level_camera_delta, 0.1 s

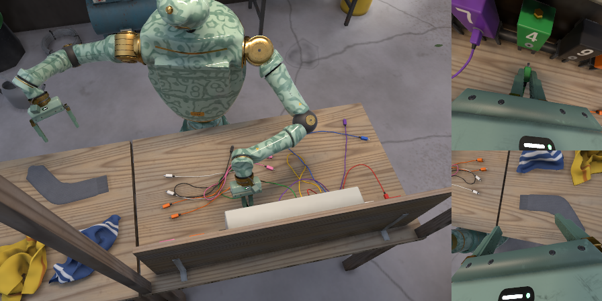R -635 1056 684, 27 86 -43, -85 0 -53, 110. L 73 1226 438, 12 82 -56, -98 -1 -22, 13. Base. Camera 1320, -1 87 49, 100 1 0

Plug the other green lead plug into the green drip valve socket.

R500500500 L501510489500501501487 B500500500
